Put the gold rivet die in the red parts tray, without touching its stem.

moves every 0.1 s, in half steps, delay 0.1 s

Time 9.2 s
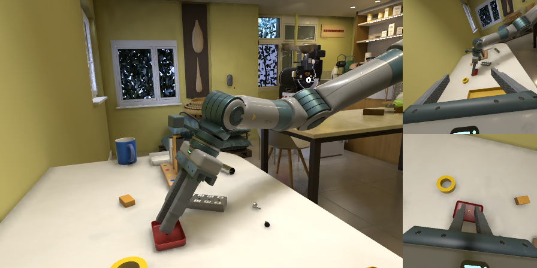C513 R480574365450585482466500594028e579524431 L545513291442524578581531551128e657541238

R511442505
R522410510
R533392515
R543392517
R544410518
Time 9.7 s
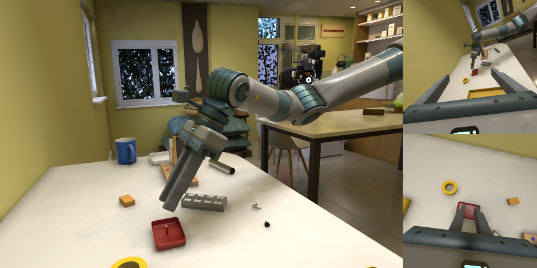C513 R483560366450585482466500594028e578521435 L545513291442524578581531551128e657541238

R542430515
R531454514
R518474508
hold
hold
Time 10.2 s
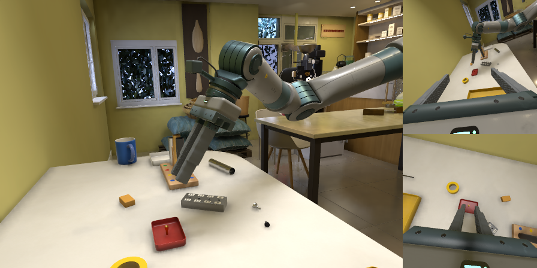C513 R490549368450585482466500594028e577519441 L546513291442524578581531551128e657541238

R504496502
hold
hold
hold
hold
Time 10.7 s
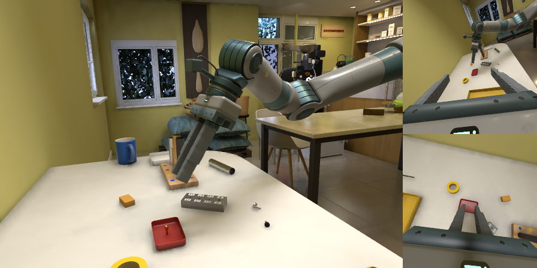C513 R490548368450585482466500594028e577518441 L545513291442524578581531551128e657541238

hold
hold
hold
hold
hold
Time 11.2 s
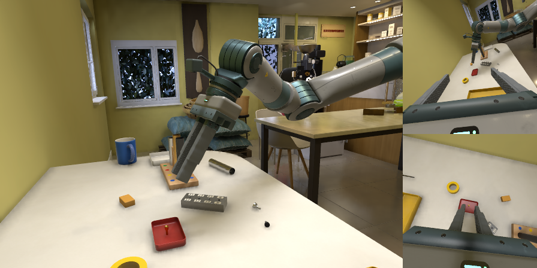C513 R490548368450585482466500594028e577518441 L545513291442524578581531551128e657541238

done
